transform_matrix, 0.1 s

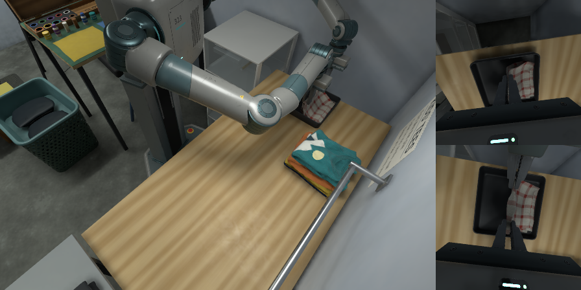R 589 198 863, 8 21 -97, 96 -27 2, 12. L 620 309 861, 0 -13 -99, 97 -25 3, 4. Base. Camera 581 -664 1608, -26 51 -82, 89 45 0
right matrix: 0.257 0.963 0.081 0.589 0.940 -0.269 0.212 0.198 0.226 0.021 -0.974 0.863; gripper: 0.012
left matrix: 0.255 0.967 0.001 0.620 0.959 -0.253 -0.129 0.309 -0.125 0.034 -0.992 0.861; gripper: 0.004
base: 0.000 0.000 0.000

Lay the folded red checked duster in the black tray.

right matrix: 0.262 0.963 0.061 0.570 0.940 -0.269 0.211 0.204 0.219 0.002 -0.976 0.844; gripper: 0.006
left matrix: 0.255 0.967 -0.015 0.601 0.959 -0.255 -0.125 0.313 -0.125 0.017 -0.992 0.843; gripper: 0.006
